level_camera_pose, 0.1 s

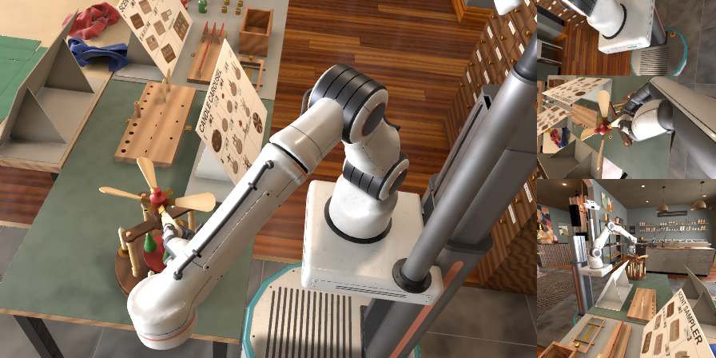R -121 785 558, -50 28 82, 66 73 16, 0, tips 23 58 176, 31 80 177, 6 77 175, -14 57 94, -30 56 85. Base. Camera 1059, 6 74 67, 100 -9 0
R470696390450528582566573516000t500500500i500500500m500500500r500500500l500500500 B500500500

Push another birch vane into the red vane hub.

R469695391451534580568572511000t500504498i499497499m500498499l500500499
